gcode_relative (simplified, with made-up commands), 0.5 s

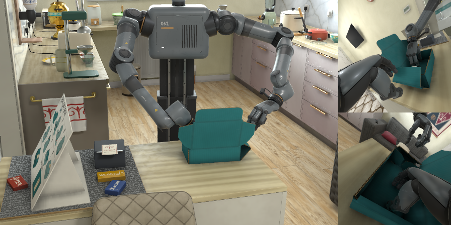R 519 75 899, 0 0 -100, -7 100 0, 45, tips 17 15 123, 26 77 125, 6 77 124, -13 40 67. L 466 295 994, 19 -41 -89, -74 54 -41, 44, tips 17 -17 123, 26 -77 125, 6 -77 125, -13 -40 67. Base. Camera 2189 -117 1686, -94 3 -34, 3 100 0

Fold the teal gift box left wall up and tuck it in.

T1 G91 G1 X0.0 Y0.0 Z0.0 A0.0 B0.0 C0.0 S49.2
T1 M100 (thumb) 0.0 1.1 0.4
T2 G91 G1 X-3.4 Y-12.9 Z-15.6 A3.6 B-11.7 C-14.7 S43.6
